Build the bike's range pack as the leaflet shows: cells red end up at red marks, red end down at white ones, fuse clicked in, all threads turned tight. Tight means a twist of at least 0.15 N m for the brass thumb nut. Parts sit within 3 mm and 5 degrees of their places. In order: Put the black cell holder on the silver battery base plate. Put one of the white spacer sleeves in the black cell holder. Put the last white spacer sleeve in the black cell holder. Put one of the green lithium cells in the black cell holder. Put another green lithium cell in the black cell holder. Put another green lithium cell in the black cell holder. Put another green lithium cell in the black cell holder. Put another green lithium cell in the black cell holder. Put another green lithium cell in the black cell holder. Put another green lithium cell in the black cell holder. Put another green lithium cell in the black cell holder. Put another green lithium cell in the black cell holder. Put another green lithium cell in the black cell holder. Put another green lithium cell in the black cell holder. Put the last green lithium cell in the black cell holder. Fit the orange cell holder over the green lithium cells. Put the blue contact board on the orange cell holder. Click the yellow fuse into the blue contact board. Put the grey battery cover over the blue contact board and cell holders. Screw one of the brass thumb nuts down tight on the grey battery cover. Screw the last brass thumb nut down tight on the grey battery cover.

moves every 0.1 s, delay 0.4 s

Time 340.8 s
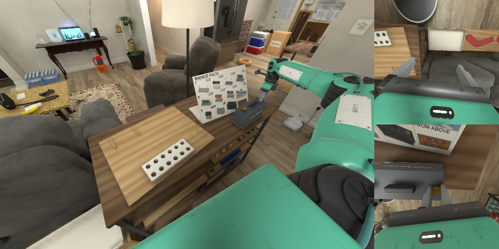C545 R620624423501600500574500567022e620558331 L378565265500600500411500454110e347529180 E472545

R500498501501555500500
R500498501501555500500
R500498501500555500500e497497501
R501498501500555499500
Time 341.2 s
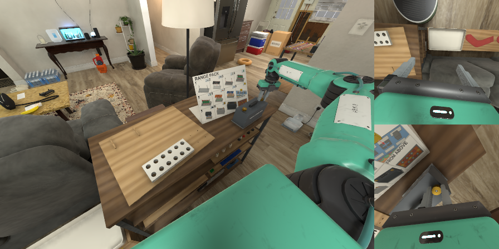C545 R619625423500600499600500490022e620558331 L378565265500600500411500454110e347529180 E472545

R501498500500555499500
R501498500500555499500
R501498500500555500500
R501498500500555500500e497497502
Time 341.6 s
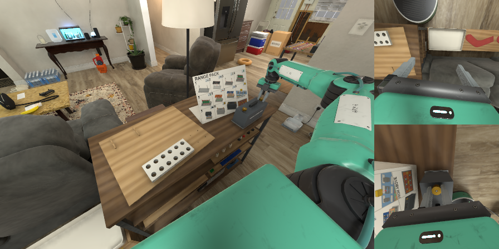C545 R619625423500600500560500420022e620557331 L378565265500600500411500454110e347529180 E472545

R501498499500555500500
R501498499500555500500
R501498499500551500500
R501498499500531500500
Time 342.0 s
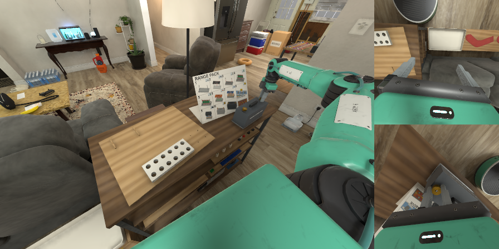C545 R619625423500600500481500402022e620557331 L378565265500600500411500454110e347529180 E472545

R501498499500511500500
hold
hold
R501498499500499500510
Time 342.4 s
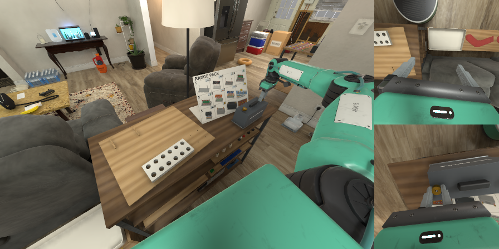C545 R619625423500600501416500446022e620557331 L378565265500600500411500454110e347529179 E472545

R501498499500494500500
R501498499500475500500
R501498498500455500500e497497504
R501498499500446500500
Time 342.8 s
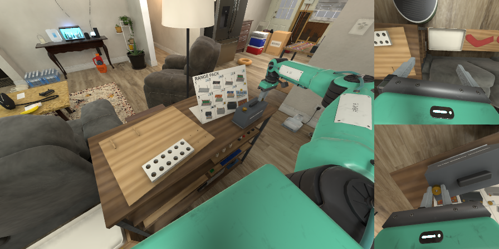C545 R619625424500600501411500455022e620557331 L378565265500600500411500454110e347529180 E472545

R499498499500445500500
R499499498500445499500
R500499499501445500500
R500498499501445500500
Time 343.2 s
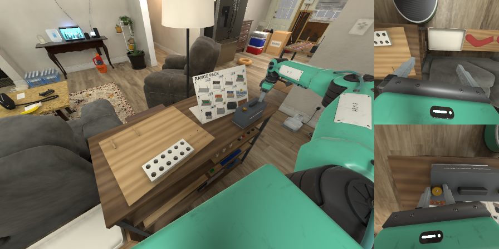C545 R620625423500600500440500420032e620556331 L378565265500600500411500454110e347529179 E472545

R500498498500445500500
R499499498500446500500e498499501
R499499499501446500500
R500498499501445500500
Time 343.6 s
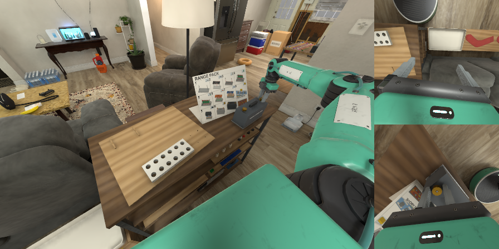C545 R620625424500600500519500402032e620557331 L378565265500600500411500454110e347529179 E472545

R500499498500445500500
R500498499500445500500
R500498499501446500500e498497502
R500498499501446500500
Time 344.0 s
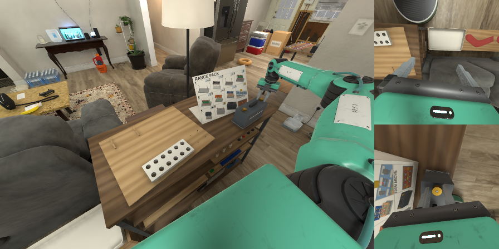C545 R619625424500600500585500448032e620558331 L378566265500600500411500454110e347529179 E472545

R499498499500445500500
R499499498500445500500
R499499498500445500500
R500498499501446500500
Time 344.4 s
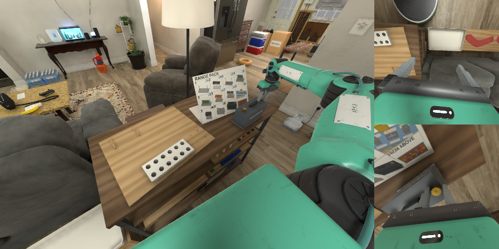C545 R620625424500600500596500528032e620558331 L378565265500600500411500454110e347529179 E472545

R500498499501446500500
R500499498500445500500
R500499498500445500500e497497503
R500498499500445500500
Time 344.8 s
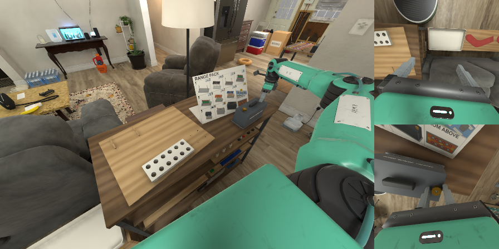C545 R619625424500600500544500590032e620558331 L378565265500600500411500454110e347529179 E472545

R499498499500445500500
R499499498500445500500
R500498499501450500482
R501498499501470500500
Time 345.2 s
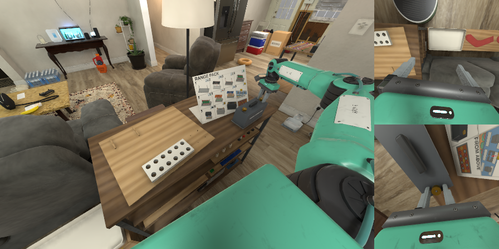C545 R619625423500600500473500596032e620558331 L378565265500600500411500454110e347529179 E472545

R500498499500494500500
R500498499500523500500
R500498499500545500500
R500498499500553500500e498498501
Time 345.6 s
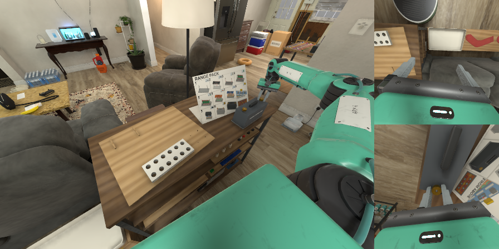C545 R619625424500600500409500542024e620559331 L378565265500600500411500454110e347529180 E472545

R499498499500555500500
R499498499500555500500
R499498499500555500500
R499498499500554500500e497497504
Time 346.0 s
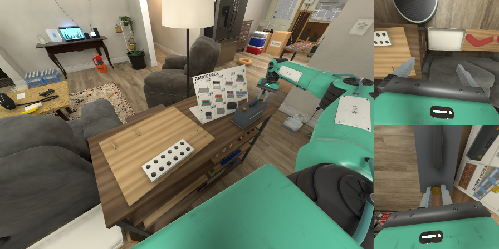C545 R620625424500600500434500575024e620559331 L378565265500600500411500454110e347529180 E472545

R499498499500554500500
R499498500500555500500
R499498500500555500500
R500498500500555500500
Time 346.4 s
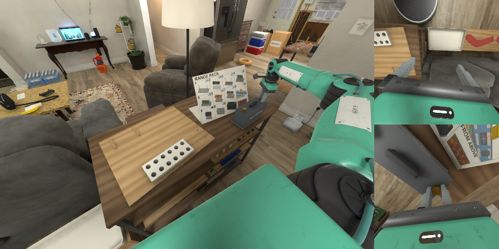C545 R619625423500600500511500599024e620559331 L378566265500600500411500454110e347529180 E472545

R500498500500555500500
R500498500500554500500e497497502
R500498500500554500500
R500498500500555500500
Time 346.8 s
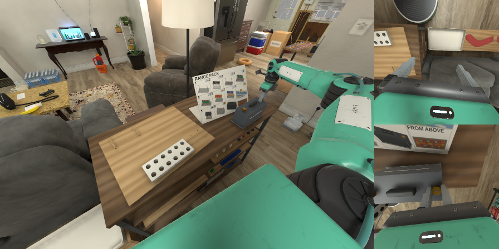C545 R619625423500600500581499559024e620558331 L378565265500600500411500454110e347529180 E472545

R500498500500555500500
R500498500500555500500
R500498500501555500500e498497503
R500498500501555500500
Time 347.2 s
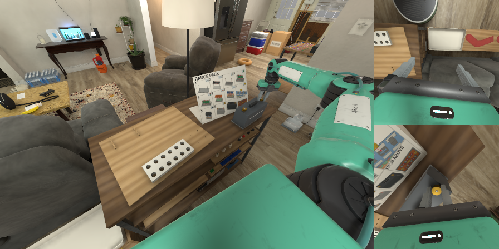C545 R619625423500600500598500480024e620558331 L378566265500600500411500454110e347529180 E472545

R501498500500554500500
R501498500500555500500
R501498500500555500500
R501498500500555499500
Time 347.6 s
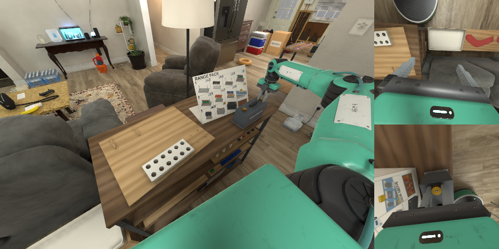C545 R619625423500600500551500414024e620557331 L378565265500600500411500454110e347529180 E472545

R501498499500555499500e497495503
R501498499500554500500
R501498499500551500500
R500498499500532500500
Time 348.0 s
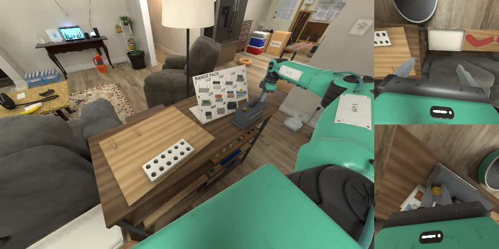C545 R619625423500600500470500405024e620557331 L378565265500600500411500454110e347529180 E472545

R500498499500511500500
hold
hold
R500498499500499500510
